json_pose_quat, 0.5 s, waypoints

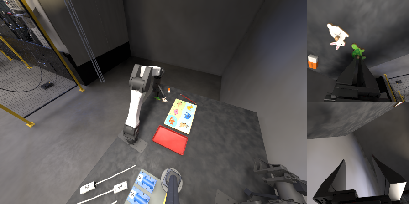R 267 -322 964, 98 14 -14, -10 96 28, 75. L 470 360 871, 12 13 -98, -74 67 0, 9. Camera -93 43 1495, 57 36 -73, 54 -84 0
{"right": {"position": [0.267, -0.322, 0.964], "rotation": [0.642, 0.053, 0.752, 0.139], "gripper": 0.075}, "left": {"position": [0.470, 0.360, 0.871], "rotation": [0.082, -0.402, 0.911, 0.036], "gripper": 0.009}}

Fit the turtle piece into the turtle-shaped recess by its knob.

{"left": {"position": [0.469, 0.360, 0.879], "rotation": [0.077, -0.398, 0.914, 0.038], "gripper": 0.000}}
